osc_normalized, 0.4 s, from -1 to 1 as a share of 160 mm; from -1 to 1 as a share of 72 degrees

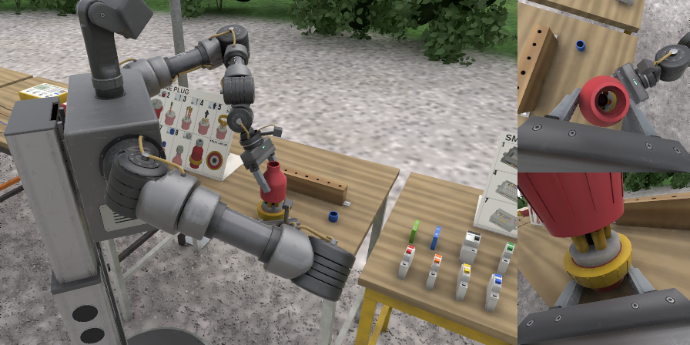R 451 -2 876, 15 91 -38, 99 -17 0, 69. L 452 13 1013, 34 -37 -87, -74 -67 -1, 77. Base. Camera 67 -942 1684, 29 80 -53, 94 -34 0

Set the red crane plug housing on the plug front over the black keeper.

[0.000, 0.000, 0.000, 0.000, 0.000, 0.000, -0.13, 0.004, 0.005, -0.181, 0.000, 0.000, 0.000, -0.35, 0.000, 0.000, 0.000]
